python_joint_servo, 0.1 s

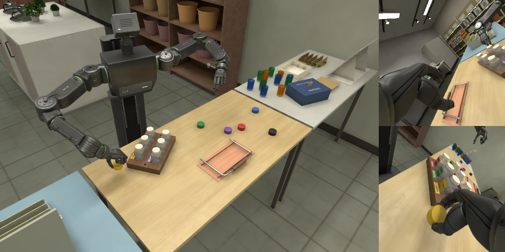R joints 85 57 -96 85 125 -69 -80, 502 -248 67, 0 0 -100, -13 99 0, 36, tips 12 16 104, 20 65 105, 5 64 105, -9 35 47, -18 35 43. L joints 70 113 -68 122 149 -36 -57, 401 357 252, 38 -32 -86, -66 55 -50, 49, tips 13 -8 105, 20 -70 105, 5 -70 105, -8 -34 55, -17 -32 50. Torso joints 657. Base. Camera 1409 -393 970, -68 40 -61, 49 87 2
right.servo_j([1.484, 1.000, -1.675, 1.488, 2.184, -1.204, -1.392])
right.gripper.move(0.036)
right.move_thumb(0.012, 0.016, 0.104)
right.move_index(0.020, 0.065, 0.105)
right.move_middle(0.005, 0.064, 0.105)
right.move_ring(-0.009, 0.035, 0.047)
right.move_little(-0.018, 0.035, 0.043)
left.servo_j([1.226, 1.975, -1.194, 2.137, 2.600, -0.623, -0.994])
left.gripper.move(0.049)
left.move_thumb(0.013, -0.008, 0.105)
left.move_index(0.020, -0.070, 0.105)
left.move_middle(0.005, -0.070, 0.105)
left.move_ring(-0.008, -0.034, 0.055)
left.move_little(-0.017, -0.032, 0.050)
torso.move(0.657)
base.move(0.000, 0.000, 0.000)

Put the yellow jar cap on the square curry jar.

right.servo_j([1.580, 0.898, -1.668, 1.526, 2.222, -1.337, -1.417])
right.gripper.move(0.021)
right.move_thumb(0.015, 0.041, 0.097)
right.move_index(0.019, 0.051, 0.103)
right.move_middle(0.005, 0.052, 0.101)
right.move_ring(-0.009, 0.036, 0.047)
left.servo_j([1.227, 1.975, -1.193, 2.136, 2.601, -0.624, -0.994])
left.move_middle(0.005, -0.071, 0.106)
